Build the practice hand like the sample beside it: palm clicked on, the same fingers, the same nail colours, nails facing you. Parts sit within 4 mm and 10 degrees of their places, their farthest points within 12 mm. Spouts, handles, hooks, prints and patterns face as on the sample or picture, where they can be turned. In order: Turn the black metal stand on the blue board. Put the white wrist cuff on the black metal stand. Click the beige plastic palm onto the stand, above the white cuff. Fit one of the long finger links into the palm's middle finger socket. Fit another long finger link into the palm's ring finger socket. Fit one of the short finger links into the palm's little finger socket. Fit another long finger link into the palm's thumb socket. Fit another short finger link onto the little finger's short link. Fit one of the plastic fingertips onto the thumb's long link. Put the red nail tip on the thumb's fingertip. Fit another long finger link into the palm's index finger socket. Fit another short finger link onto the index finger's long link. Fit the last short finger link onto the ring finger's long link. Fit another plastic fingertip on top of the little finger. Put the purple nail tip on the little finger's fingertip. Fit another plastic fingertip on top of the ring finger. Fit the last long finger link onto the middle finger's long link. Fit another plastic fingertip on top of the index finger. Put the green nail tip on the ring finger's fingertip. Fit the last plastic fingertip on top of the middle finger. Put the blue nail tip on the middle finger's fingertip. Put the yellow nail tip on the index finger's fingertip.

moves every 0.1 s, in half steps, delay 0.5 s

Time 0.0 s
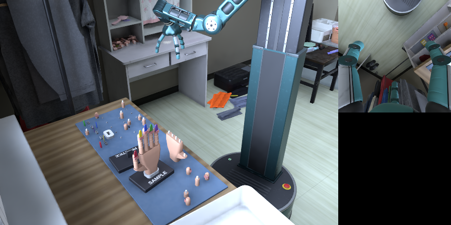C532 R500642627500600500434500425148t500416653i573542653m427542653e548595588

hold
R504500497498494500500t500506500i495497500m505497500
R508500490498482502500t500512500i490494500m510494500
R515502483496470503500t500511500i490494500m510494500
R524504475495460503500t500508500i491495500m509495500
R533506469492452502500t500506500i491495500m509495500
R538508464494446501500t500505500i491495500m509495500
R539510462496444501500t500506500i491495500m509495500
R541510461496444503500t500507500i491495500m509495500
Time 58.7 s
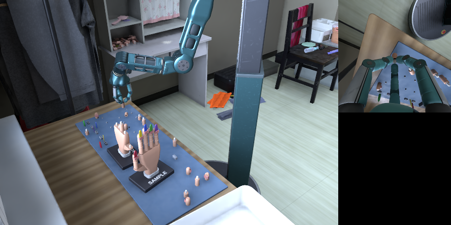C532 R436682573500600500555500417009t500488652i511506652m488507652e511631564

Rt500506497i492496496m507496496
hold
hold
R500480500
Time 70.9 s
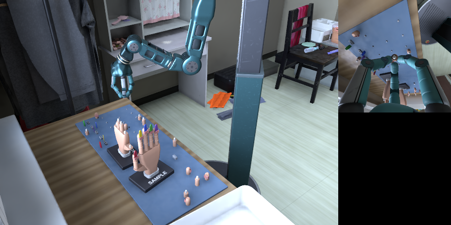C532 R443662550500599484596496473009t500485652i514508652m494503648e520633564

R506510487518490509500
R503516493509494506500
R500514500
R500506500500500500500
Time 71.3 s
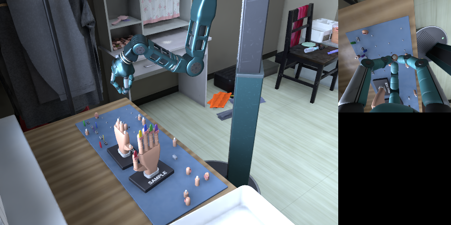C532 R445655545488599512598513488009t500485652i514508652m494503648e521633560

R500502500
hold
hold
hold
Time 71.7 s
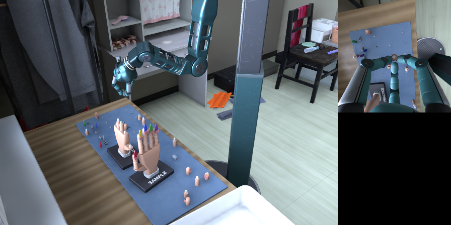C532 R446657543482596522598520496009t500485652i514508652m494503648e525633559

R500508500e500508500
R500522500e500522500
R500536500e502536502
R500548500e504542501
R500552500e505542503
R500546502e502540502
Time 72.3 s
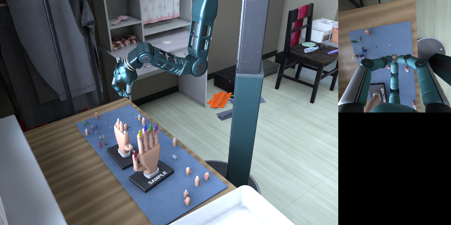C532 R446658543482596522598519496009t500485652i514508652m494503648e525633560

R500538502e500540500
R500536500e500540500
R500538498e500540500
R500540500e500540500
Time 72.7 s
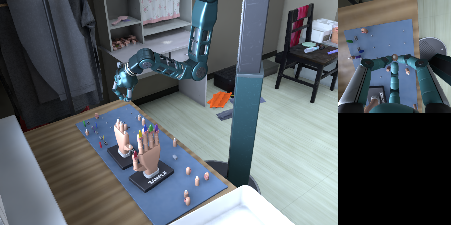C532 R446665543482596522598520496009t500485652i514508652m494503648e525640560

R500538500e500540500
R500536500e500540500
R500528500e498540498
R500516500e495528497
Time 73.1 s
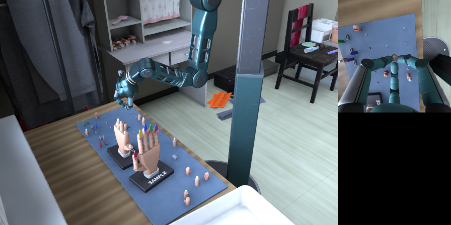C532 R446674543482596522598520496009t500485652i514508652m494503648e526649560

hold
hold
hold
hold
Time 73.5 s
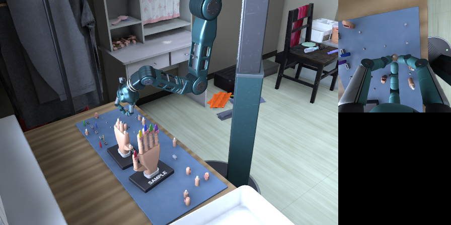C532 R446683543482596522598520496009t500485652i514508652m494503648e526657560

R500502500
R500506500500500502500
R500512500
R500516500
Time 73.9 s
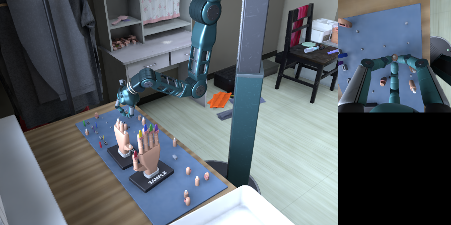C532 R446685543482596522598520496009t500485652i514508652m494503648e525661560

R500514502
R500512500
R500508500
R500506500
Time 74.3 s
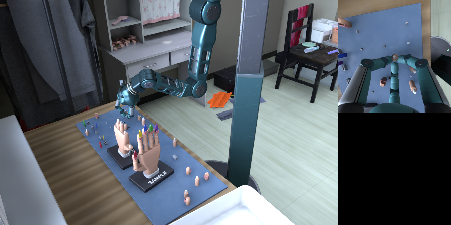C532 R446686543481596522598520496009t500485652i514508652m494503648e525661560

hold
hold
Rt500504498i494497497
Rt500501499i498499499
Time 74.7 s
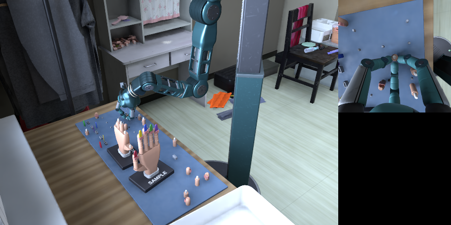C532 R446688543481596522598520496009t500485652i514508652m494503648e527661560

Rt500499500i501500500
Rt500499500i501501500m499501500
Rt500498500i502501500m498501500
Rt500498500i502501500m497502500
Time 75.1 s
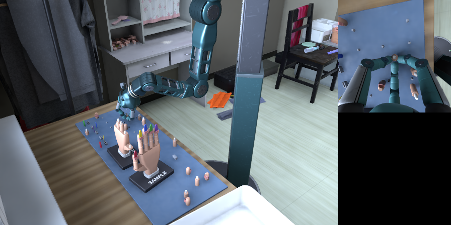C532 R446689543481596523598520496009t500485652i514508652m494503648e527661561

Rt500496500i503502500m496502500
Rm494503501
Ri501500500m493504503
Rm493504503
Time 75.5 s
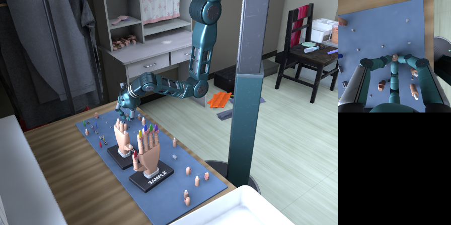C532 R446689543481596523598520496011t500484652i515509652m494504648e527661561

hold
Rm497502501
Rm497502501
Rm497502502
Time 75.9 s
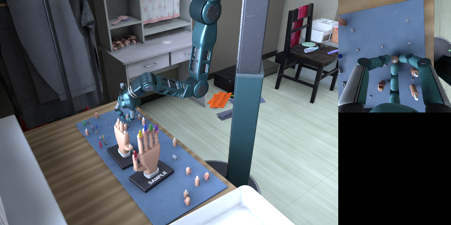C532 R446689543481596523598520496020t500480652i518511652m489507649e527661561

hold
Rm496502502
hold
Rm495503502
hold
R500500500
R500490500m494503502e500490500
R500474500e500474500
R500462500m499501500e500462500
R500458500m502499499e500458500
R500464500e500460500
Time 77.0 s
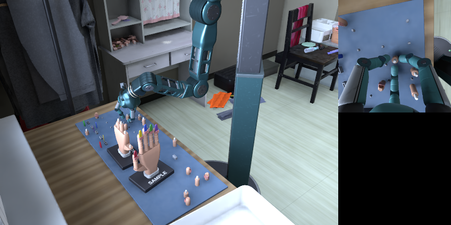C532 R446689543481596522598520496024t500479652i518510652m484509651e527661561

R500480500e500476500
hold
hold
hold
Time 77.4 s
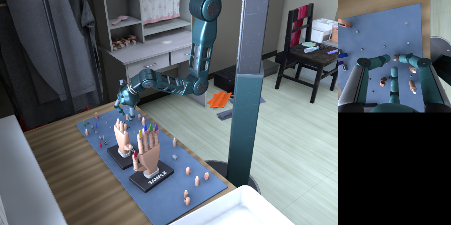C532 R446684543481596522598520496027t500479652i518510652m479512653e527656560

hold
R500490500498508498500
R498484500495518495500
R496482503490528492500
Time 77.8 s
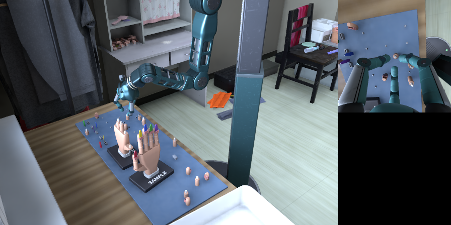C532 R446679543481596523598520496026t500479652i518510652m481511652e527651561

R497484505486538491500
R496490509482546491500
R494500513480548492500
R496508511480544494500
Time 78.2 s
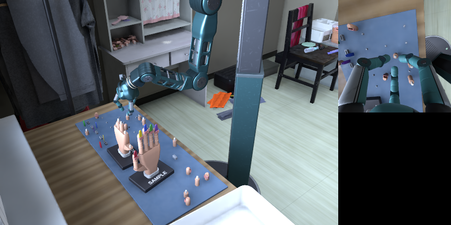C532 R446678543483596522598519492026t500479652i518510652m481511652e526651560

R499512506483538495500
R500512502487530496500
R500510500489522498500
R500506500494514499500
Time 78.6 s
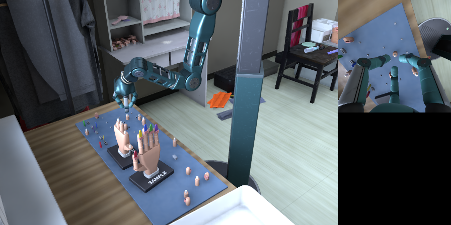C532 R445675544494599514592511462026t500479652i518510652m481511652e518650557

R498504502496508501500
R500502500498504500500
R500502500
hold
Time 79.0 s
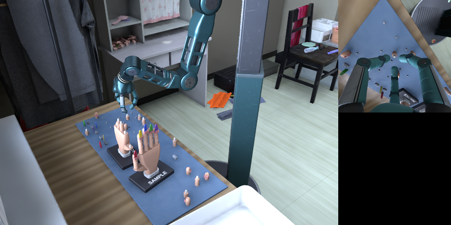C532 R445678545500600502579502438026t500479652i518510652m481511652e514649556

R500500500
hold
hold
R500512500
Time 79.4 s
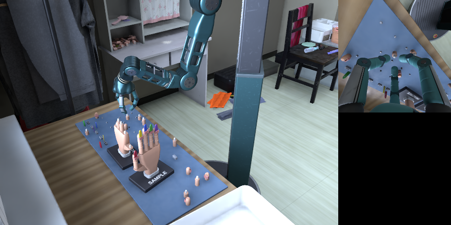C532 R445679545500600500575500434026t500479652i518510652m481511652e514648557

R500522500502500500500t500503499i497498499m504498498
R500526500t500502500i499500500m502499500
R500524500t500501500i499499500m501499500
R500518500t500502499i498499499m503499499
R502512500t500499500i501500500m499500500
R500506500t500502499i498499499m503498499
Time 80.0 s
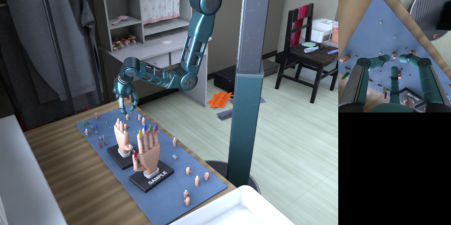C532 R445680545500600500575500434026t500479652i518510652m481511652e514649557

hold
hold
Rt500501500
hold
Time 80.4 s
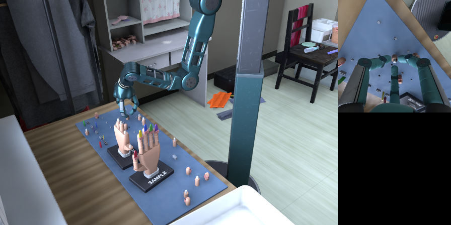C532 R445685545500600501575500434020t500482651i516509651m484509651e515649557

Rt500497501i502501501m498501501
Rt500500501i499499500m501499500
Rt500501500
Rt500500501i501500502m499500502
Rt500503501i499499502m501499502
Rt500504501i498499501m502499501
Rt500505500i496497500m505497500
Rt500506500i495497500m505497500
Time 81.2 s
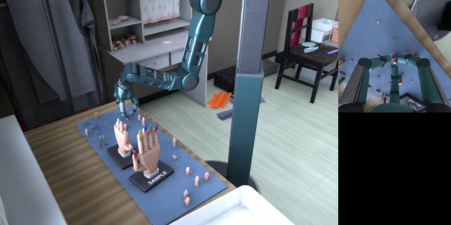C532 R445685545500600501575500434017t500483652i515508651m486508651e516649557

Rt500506500i495497500m505497500
Rt500505500i495497500m505497500
Rt500502499i498499499m502499499
Rt500505497i494497496m506496496
Rt500508495i490494493m511494493
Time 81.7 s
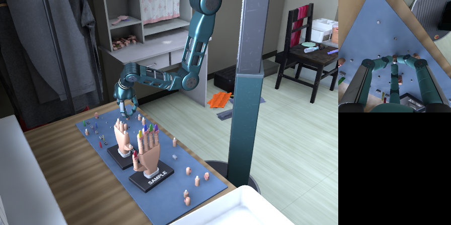C532 R445685545500600501575500434011t500487653i513507653m488507653e516649557

Rt500510494i488493492m512493492
Ri489494494
Rt500509495i489494494
hold
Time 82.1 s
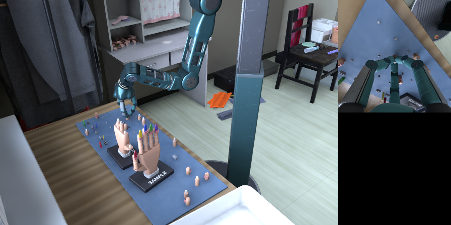C532 R445685545500600501575500434005t500490654i510506654m491505654e516649557

Rt500509496
R500496500
R500476500
R498454498498506502500
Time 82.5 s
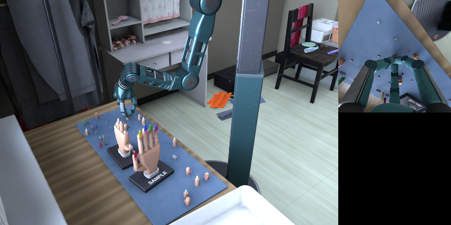C532 R445685545500600501575500434003t500491652i509505652m492505652e516649557

R489446488496524511500
R479452478492540522500
R477464476484550532500
R480474480477552539500
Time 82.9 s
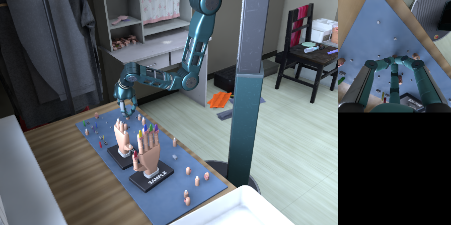C532 R445685545500600501575500434003t500491653i509505652m492505652e516649557

R484478481472550542500
R484482483468548543500
R484482483463548540500
R482482481456546535500
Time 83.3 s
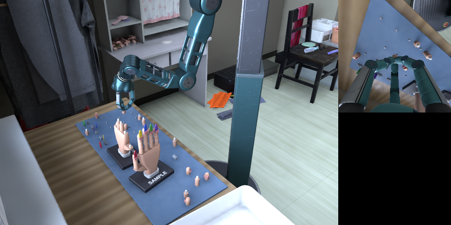C532 R442674542488599497559505420003t500491653i509505652m492505652e512648555

R479482478451546530500
R477480478448546525500
R477480478445544519500
R475478478442540514500
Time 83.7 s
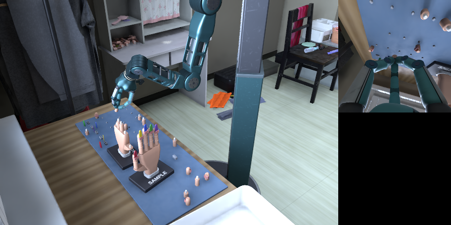C532 R437669537455588487525498403003t500491653i509505652m492505652e517649556

R475478476440538508500
R475476474439538502500
R474476473438536494500
R476476472436534488500
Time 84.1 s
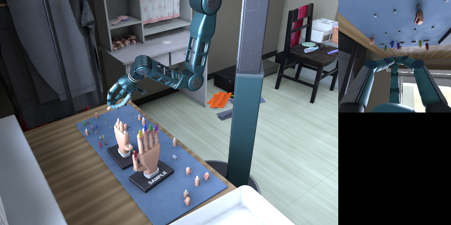C532 R432664532431569478495465407003t500491653i509505652m492505652e521650557

R480474469438534484500
R481474467439532480500
R485474464438532476500
R491476463438530474500
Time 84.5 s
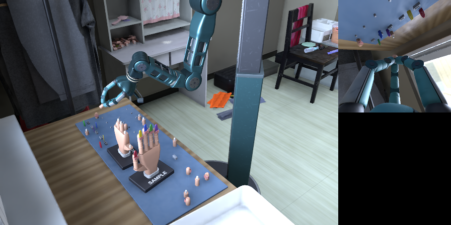C532 R426659527421554472474428436003t500491653i509505652m492505652e518650557

R497478462441530471500
R500478461443530469500
R507480462444530466500
R513482463447532461500
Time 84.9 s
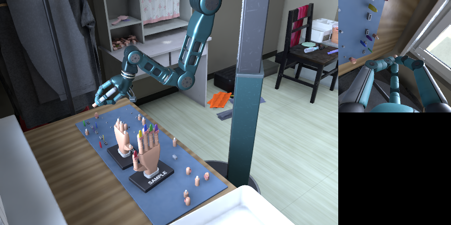C532 R422653520420550468453413484003t500491653i509505652m492505652e511648556

R517486464454532454500
R520488466460534451500
R520490467469536447500
R523492471479536443500
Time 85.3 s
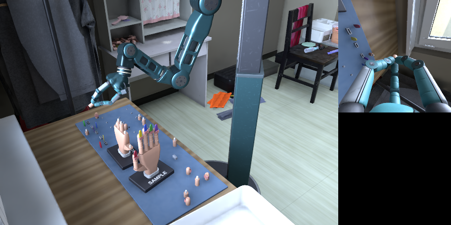C532 R421649511423552464437429532003t500491653i509505652m492505652e505646555

R523492473484540440500
R524494475490542441500
R524494475499544441500
R522494475505546444500
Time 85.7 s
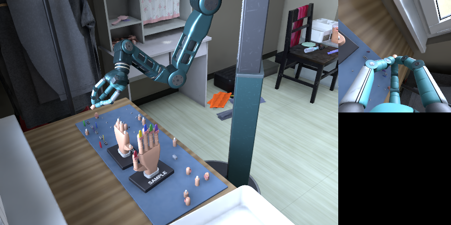C532 R425646504433565463433469567003t500491653i509505652m492505652e501644554

R521496473510548447500
R524498475515550450500
R526498475516556458500t500509495m510493494
R527496472514560467500
